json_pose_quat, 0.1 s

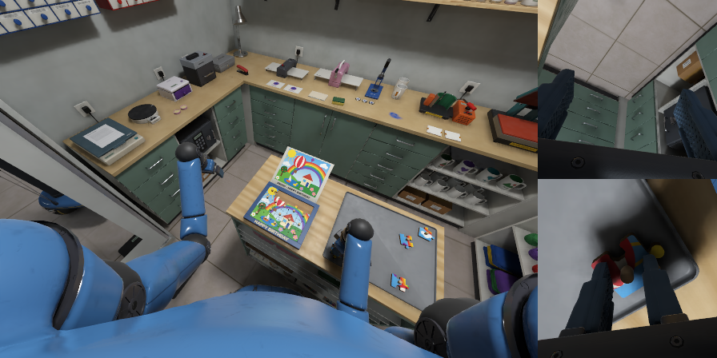R 343 -269 29, 0 0 -100, -64 77 0, 30. L 590 324 168, 35 -1 -94, 3 100 0, 94. Base. Camera 103 7 822, 59 6 -81, 9 -100 0
{"right": {"position": [0.343, -0.269, 0.029], "rotation": [0.001, 0.341, -0.940, 0.000], "gripper": 0.030}, "left": {"position": [0.590, 0.324, 0.168], "rotation": [0.176, 0.014, 0.984, -0.001], "gripper": 0.094}, "base": [0.000, 0.000, 0.000]}

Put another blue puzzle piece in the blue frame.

{"right": {"gripper": 0.000}}
